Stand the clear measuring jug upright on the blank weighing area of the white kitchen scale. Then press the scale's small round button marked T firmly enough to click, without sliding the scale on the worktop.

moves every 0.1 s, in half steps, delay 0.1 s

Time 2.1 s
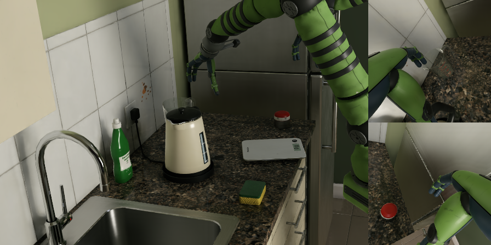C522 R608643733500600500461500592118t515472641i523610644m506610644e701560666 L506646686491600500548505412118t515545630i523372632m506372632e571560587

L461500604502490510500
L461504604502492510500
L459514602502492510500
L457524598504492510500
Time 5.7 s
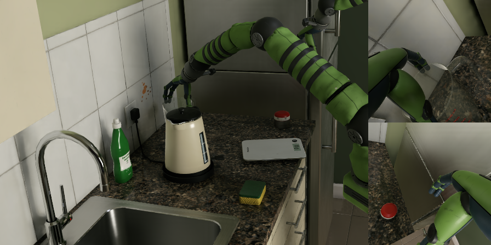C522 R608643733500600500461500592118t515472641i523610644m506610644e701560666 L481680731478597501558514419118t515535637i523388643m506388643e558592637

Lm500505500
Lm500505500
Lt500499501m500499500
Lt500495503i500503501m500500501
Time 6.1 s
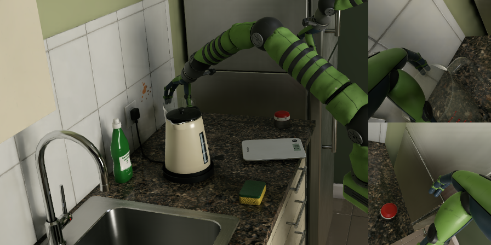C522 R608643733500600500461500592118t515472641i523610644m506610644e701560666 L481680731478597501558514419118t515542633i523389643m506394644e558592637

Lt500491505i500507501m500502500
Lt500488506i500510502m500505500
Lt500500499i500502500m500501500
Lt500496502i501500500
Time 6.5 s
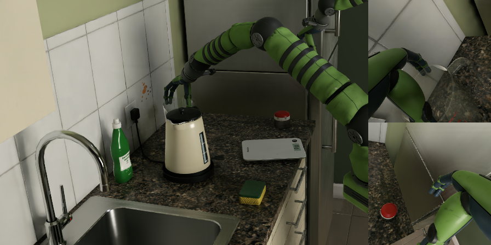C522 R608643733500600500461500592118t515472641i523610644m506610644e701560666 L481680731478597501558514419118t515533638i523395644m506395644e558591637

Lt500492503i500504500m500502500
Lt500485506i500508501m500505500
Lt500486505i499511501m500506500
Lt500491503i499512501m500508500
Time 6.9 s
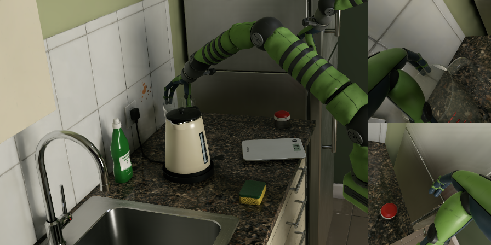C522 R608643733500600500461500592118t515472641i523610644m506610644e701560666 L481680731478597501558514419116t515525641i523393644m506393644e558592637

L502488498
L504474498t499496501i500512502
L510450494500498500500
L520428490500496500500i499514502
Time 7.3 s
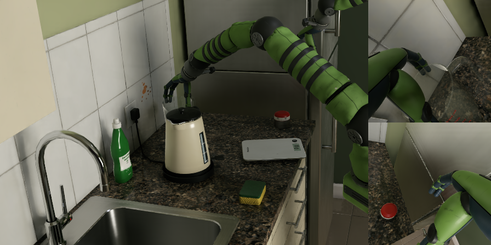C522 R608643733500600500461500592118t515472641i523610644m506610644e701560666 L481677731478598501558514420116t516523642i523393644m506393644e558591636

L542418476500492500500
L564424459500486500500
R504498498 L586446445500482500500
L597470437500480500500t498497501i500513502
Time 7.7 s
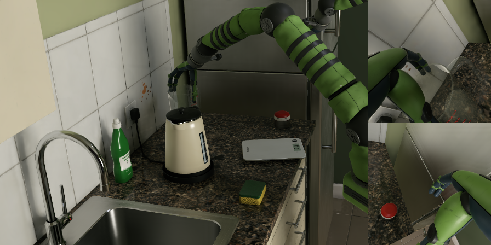C522 R608643732500600500461500592118t515472641i523610644m506610644e701560666 L492663724478598499564514424116t516524642i523393644m506393644e570576630

L601488433500480500500
L603496433500480500500e598442481
L603498433498480500500t499497501i499514502
L603498433498480500500
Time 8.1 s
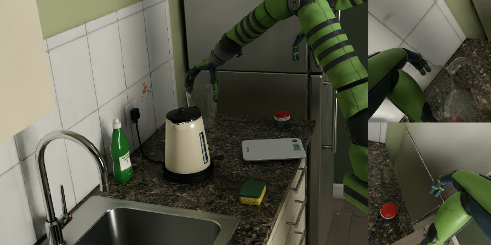C522 R608643733500600500461500592118t515472641i523610644m506610644e701560666 L508662713478598497572514432117t515525641i523393644m506393644e584567627

L603498431498482500500
L605498431498482500500
L603498431498480500500
L603500433498480500500
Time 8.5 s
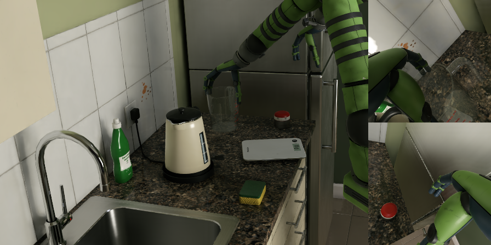C522 R608643732500600500461500592118t515472641i523610644m506610644e701560666 L530662699479598494581514443117t515525641i523393644m506393644e607557620

L603500433498480500500
L603500433498480500500
L601504433498480500500
L599512435498482500500
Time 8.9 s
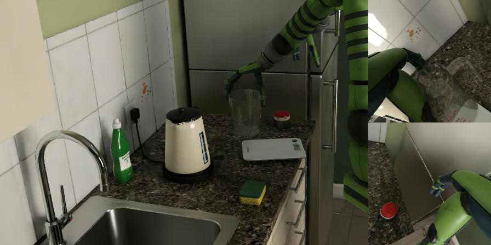C522 R608643733500600500461500592118t515472641i523610644m506610644e701560666 L549662686480598492588514454117t515525641i523393644m506393644e620553611

L584526443498486500500
L564538457
L540542474498496500500
L522536486
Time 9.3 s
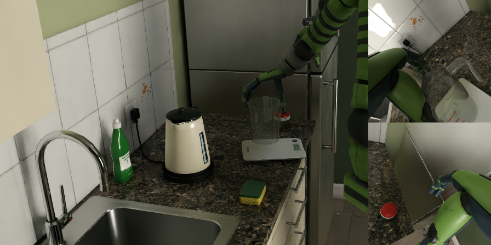C522 R608643733500600500461500592118t515472641i523610644m506610644e701560666 L561668678481598490590514459117t515525641i523393644m506393644e628553609

L508522492
hold
hold
hold
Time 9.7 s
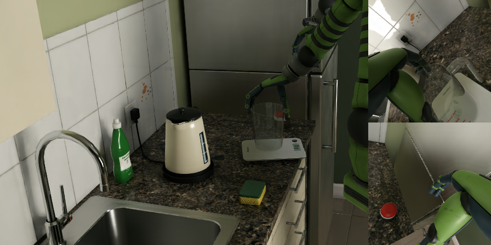C522 R608643733500600500461500592118t515472641i523610644m506610644e701560666 L563672677481598489590513460117t515525641i523393644m506393644e633554612

hold
hold
L500498500
L500498502
Lt500496502m500509501
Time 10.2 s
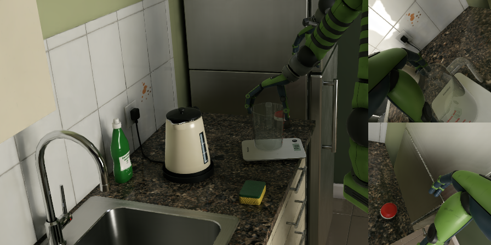C522 R608643733500600500461500592118t515472641i523610644m506610644e701560666 L562672677481598489590513460117t515525641i523393644m506393644e633554612

hold
hold
hold
hold
L502502498
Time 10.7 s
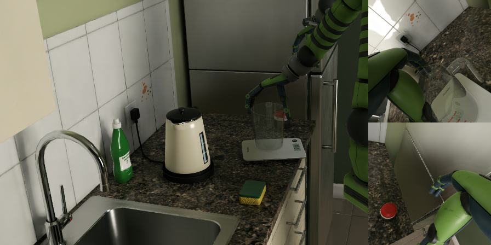C522 R608643733500600500461500592118t515472641i523610644m506610644e701560666 L562672678481598489590513459118t514533639i523395644m506395645e633555613

L502506498t501489504m500506500
L502508498
L500506498
L500506498i499512501m500508500
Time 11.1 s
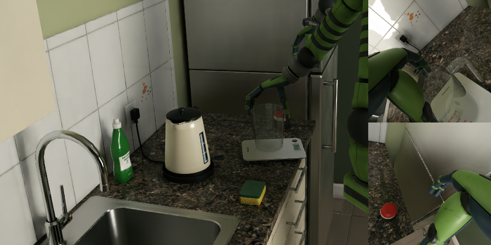C522 R608643733500600500461500592118t515472641i523610644m506610644e701560666 L563674678481598489590513459118t516527641i523394644m506394645e634555614

L500504498
L502504498
L502502498
L502502498i499514502e502502506
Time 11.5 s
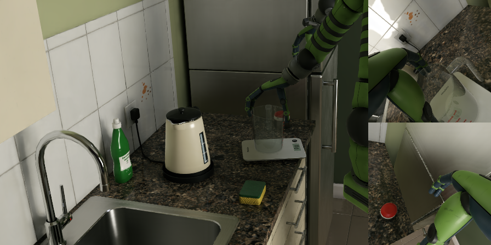C522 R608643733500600500461500592118t515472641i523610644m506610644e701560666 L563675678481598489590513459118t516526641i523394644m506394645e635556616

L500504498e500504506
L500498498e500500502
hold
hold
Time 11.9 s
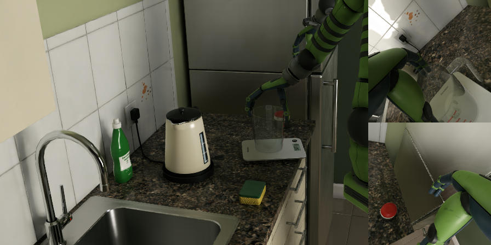C522 R608643733500600500461500592118t515472641i523610644m506610644e701560666 L563675678481598489590514459118t516526641i523394644m506394645e635556616

Lt498495501i499513501
hold
hold
Li500511501m500507500
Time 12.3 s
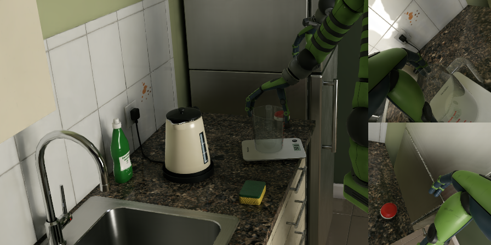C522 R608643733500600500461500592118t515472641i523610644m506610644e701560666 L562675678481598489590514459115t515525641i523395644m506395645e635556616

Lt500499501i500504501m500503500
Lt501500499i500499500m500499500
Lt501501499i500499500m500499500
Lt500501499i500498500m500498500
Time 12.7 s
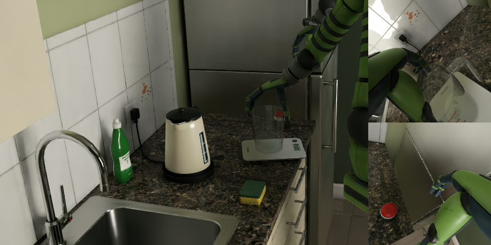C522 R608643733500600500461500592118t515472641i523610644m506610644e701560666 L562675678481598489590513459118t516526640i523393644m506393644e635556616

Lt500502499i500498500m500497500
Lt500504500i500495499m500495499
Lt500508498i500490496m500490495
Lt500510495i500486492m500486491
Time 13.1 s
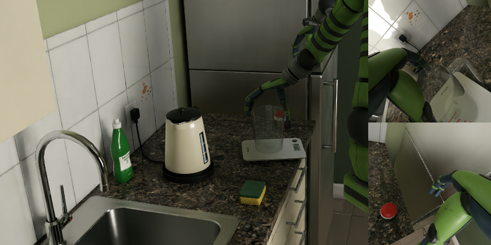C522 R608643733500600500461500592118t515472641i523610644m506610644e701560666 L562675678481598489590513459118t516529640i523389643m506389644e635556616

Lt499514492i500486491m500486490
Lt499511494i500492495m500492495
Lt500502499i500498499m500498499
Li500503502m500503502
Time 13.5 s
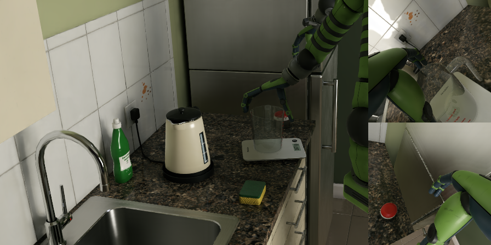C522 R608643733500600500461500592118t515472641i523610644m506610644e701560666 L562675678481598489590513459118t515541634i523375635m506374634e635556616

hold
Lm500502502
L502490498m500501501
L504478500
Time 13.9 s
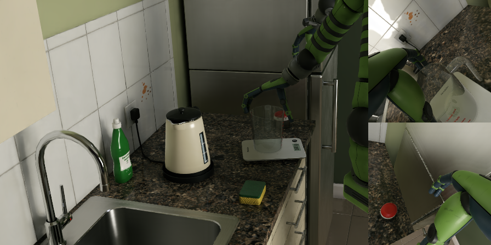C522 R608643733500600500461500592118t515472641i523610644m506610644e701560666 L562675678481598489590513459118t515540634i523378637m506378637e635556615

L506458504
L510438508t500499500
L530430516500506502500
L554436526498512504500
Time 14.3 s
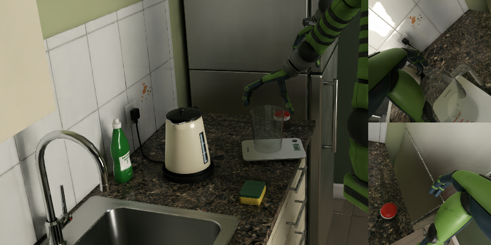C522 R608643733500600500461500592118t515472641i523610644m506610644e701560666 L565665679480598490590514459118t515540634i523378637m506378637e629552606

L578460533498516504500
L594488539498518504500
L594506537498516504500
L586512533498514504500
